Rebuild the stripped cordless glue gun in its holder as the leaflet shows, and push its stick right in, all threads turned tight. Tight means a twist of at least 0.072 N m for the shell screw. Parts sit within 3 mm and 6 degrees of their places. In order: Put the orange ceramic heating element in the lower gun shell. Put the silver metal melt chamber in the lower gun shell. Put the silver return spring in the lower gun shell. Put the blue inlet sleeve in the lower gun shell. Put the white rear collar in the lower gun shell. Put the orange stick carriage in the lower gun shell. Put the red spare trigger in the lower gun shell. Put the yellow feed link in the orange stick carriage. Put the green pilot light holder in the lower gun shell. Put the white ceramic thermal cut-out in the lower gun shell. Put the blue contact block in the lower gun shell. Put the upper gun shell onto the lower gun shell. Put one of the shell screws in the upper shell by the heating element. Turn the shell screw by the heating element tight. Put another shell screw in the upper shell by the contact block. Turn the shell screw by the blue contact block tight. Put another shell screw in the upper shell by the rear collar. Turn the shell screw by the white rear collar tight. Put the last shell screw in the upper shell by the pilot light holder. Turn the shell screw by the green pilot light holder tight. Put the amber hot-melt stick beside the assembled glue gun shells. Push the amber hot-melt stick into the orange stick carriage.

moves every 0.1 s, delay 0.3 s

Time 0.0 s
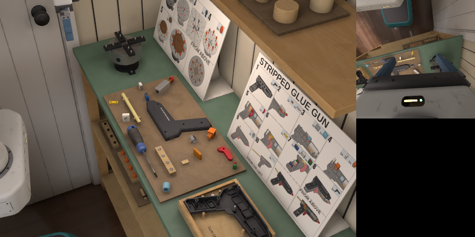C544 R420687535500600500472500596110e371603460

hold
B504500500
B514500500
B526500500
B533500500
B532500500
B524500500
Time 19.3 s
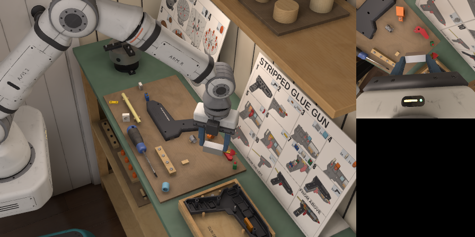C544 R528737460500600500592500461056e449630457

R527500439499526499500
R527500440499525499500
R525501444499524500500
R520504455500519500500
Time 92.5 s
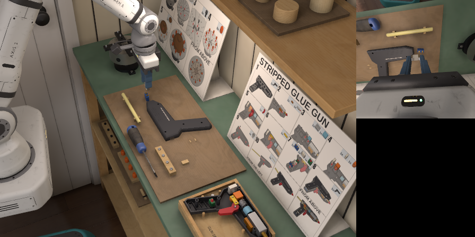C544 R477738528500600501459499591023e422616487

R524500438499499499500
R524499438
R524500438
R525501439499499500500
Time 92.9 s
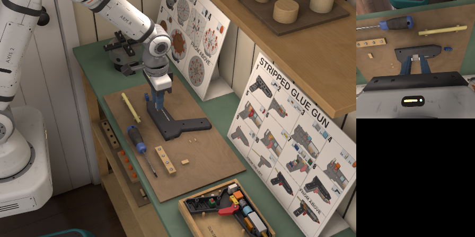C544 R487738503500600501459499591023e425615476

R526501439
R525500439
R524500438
R525500438
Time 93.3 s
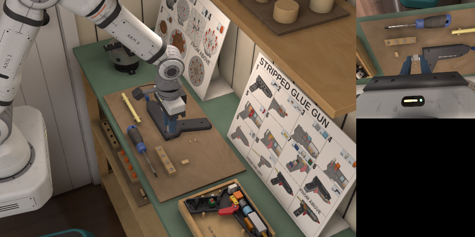C544 R498738475500600501458499591023e430616466

R525500438499499500500
R525500439
R525500439
R523501442
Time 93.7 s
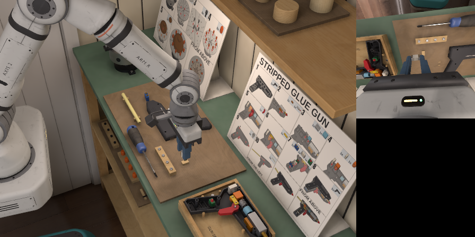C544 R507738453500600501457499590023e436619455

R518506453
R513509468
R507507484
hold
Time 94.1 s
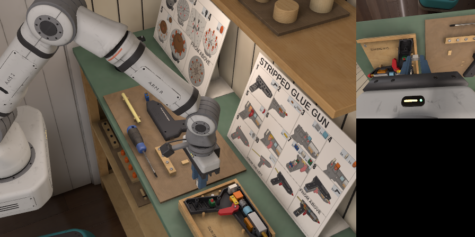C544 R516739429500600500457499590023e442625445

R500500500
hold
hold
hold
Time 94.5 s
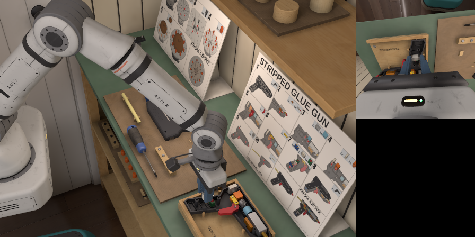C544 R518740427500600500457500590023e444626443

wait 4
R500509500500499500500
R499517499
R499519499
R500513500500500499500
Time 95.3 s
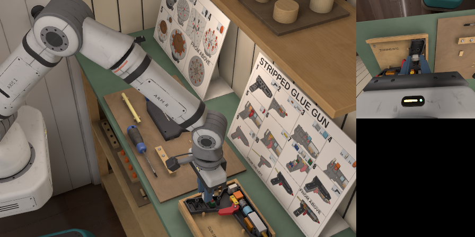C544 R518741427500600500457500590023e445627443

R500507500
hold
hold
R500499500
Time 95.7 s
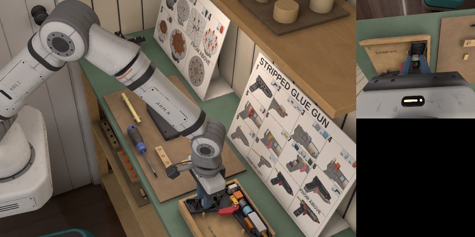C544 R517747426500600500456500590023e447629442

hold
hold
R500500500500500500510
R500500500500500500505
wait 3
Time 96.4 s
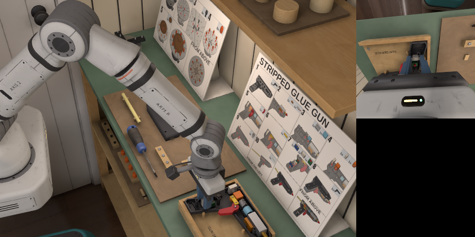C544 R517747426500600500456500590023e447629442

hold
R499488504
R496478510
R489480527500501500500
R482491544500502500500
R478499556500503500500
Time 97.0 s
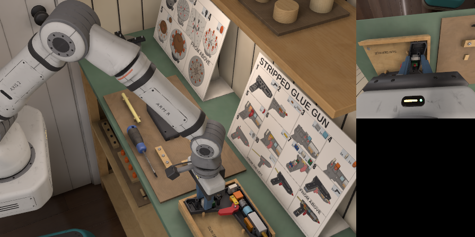C544 R518745427501600500456500590028e445627443

R476499559501503500500
R476499559501503501500
R477498559501503501500
R477499560500503500500
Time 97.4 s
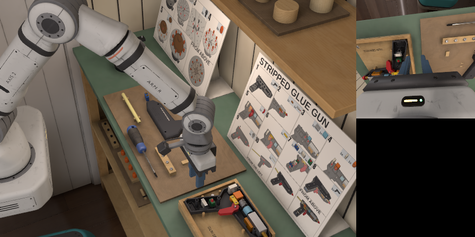C544 R510741445501600499459501591028e438621453

R476499560500503500500
R476499559
R477499559501502500500
R477499559501503500500
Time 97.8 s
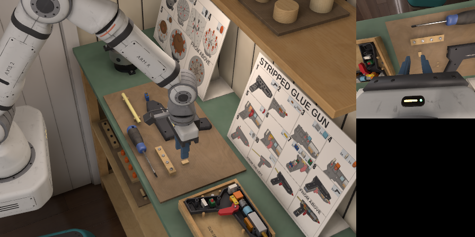C544 R501741469501600499463501593028e432617464

R477498560501503500500
R477499560501503501500
R477499559
R477499559501502500500
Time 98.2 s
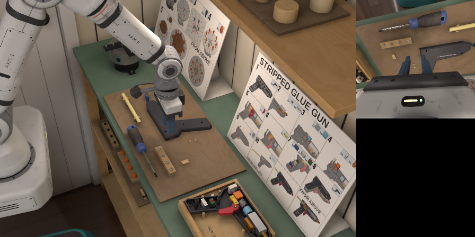C544 R490740496501600500467501594028e427616474

R477501559500503500500
R478508557500503500500
R480516553501502501500
R485520541501502501500
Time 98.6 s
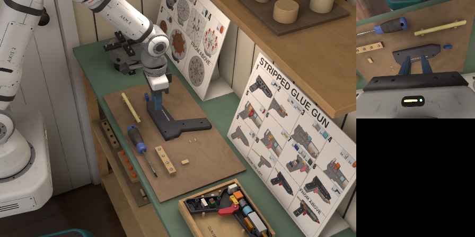C544 R480740520501600500470501595028e423616484

R490519528
R495512514
hold
hold
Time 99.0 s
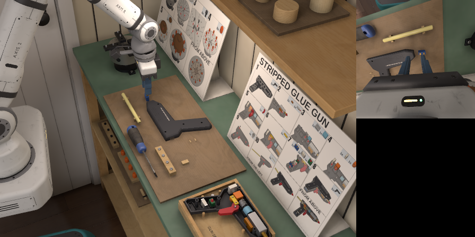C544 R473747538500600499473501596028e425621495

hold
hold
R500500500
hold
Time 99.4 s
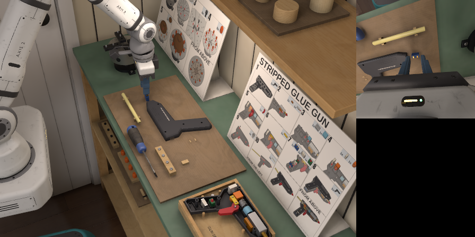C544 R473748539500600500473500596028e425622496

hold
hold
R500500500
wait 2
R502507500500498499500
R503514500500496499500
R502516500500496500500
R501513500
R500507500
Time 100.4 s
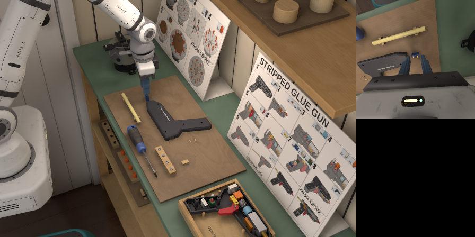C544 R473750539501600500471500596028e426623497

hold
hold
hold
R500500500500500500472
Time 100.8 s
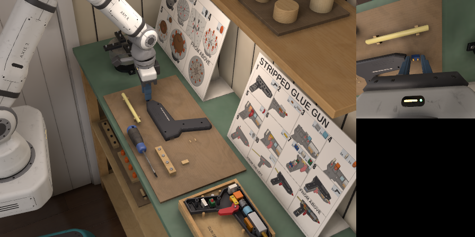C544 R474754539500600500469500595028e428625499

hold
hold
hold
hold
hold
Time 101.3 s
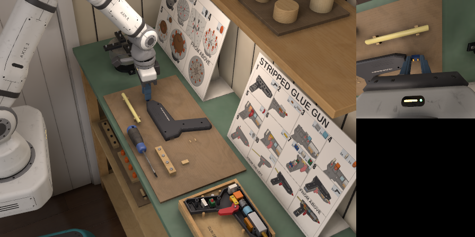C544 R474754539500600500469500595023e428625499

R500486498
R501472494
R505462481
R510464466500499500500
R516475452500498500500
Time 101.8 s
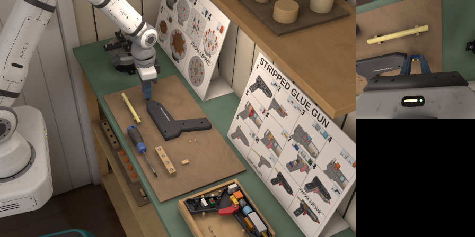C544 R474749538500600500469500595023e426622496

R518488443499498500500
R519497439499498500500
R519499438499498500500
R519500438499498500500
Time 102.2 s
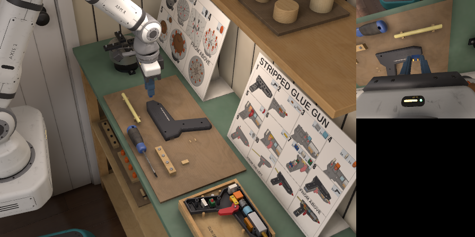C544 R479739521501600501467499594023e423616484

R519500439499498500500
R519501439499498500500
R519500438500498500500
R519500438500498500500
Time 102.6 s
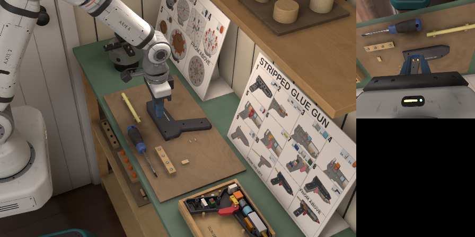C544 R488738493500600501464500593023e425614473

R520500438499498499500
R520501439499498499500
R520501438499498500500
R520500438499498500500
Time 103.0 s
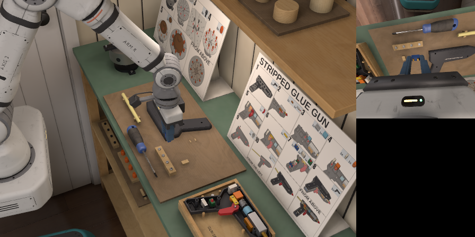C544 R495738471500600501462499592023e429615463

R520500438499498500500
R519500439499498500500
R518502442499498500500
R515506454
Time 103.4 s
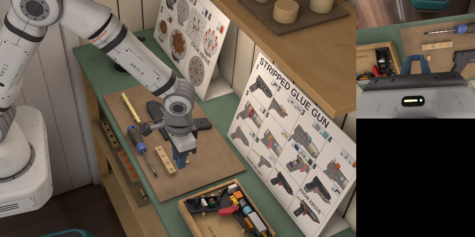C544 R503738446500600501459499591023e433618452

R511509468499499499500
R505507484
R502503494
R500500499500500500500
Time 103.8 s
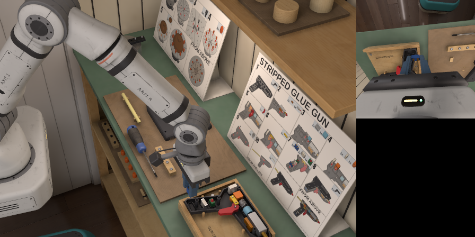C544 R510741426500600500457500590023e439622443

hold
hold
hold
hold
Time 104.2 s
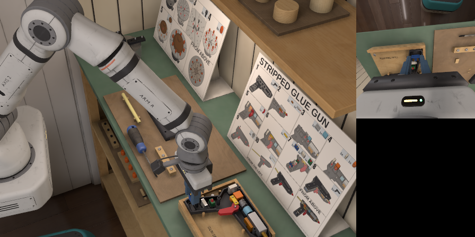C544 R510741425501600500457500590023e440623442

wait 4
R500507501
R500513501
R500515500
R500511500
R499509500
R499508500
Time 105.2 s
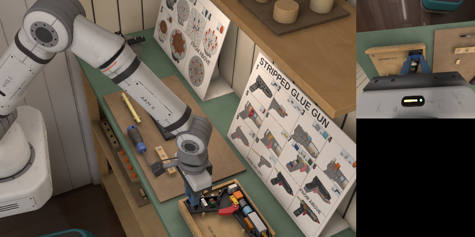C544 R510745426500600500457500590023e442625442

R500505500
hold
hold
hold
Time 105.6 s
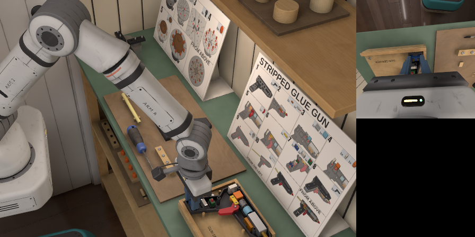C544 R510748426500600500457500590023e443626441

R500500500500500500510
R500500500500500500505
hold
hold
hold
